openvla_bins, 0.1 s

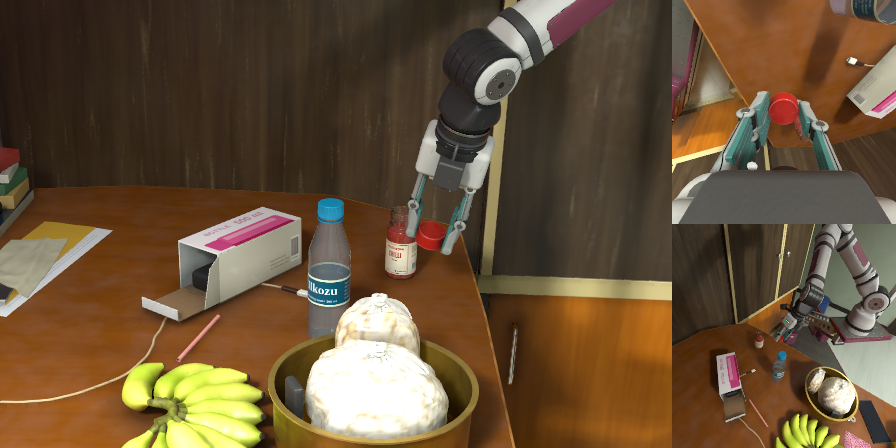R 125 5 1322, -17 75 64, -95 -30 10, 37. Camera 632, 2 -92 -39

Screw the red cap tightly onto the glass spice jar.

125 117 134 140 107 107 58
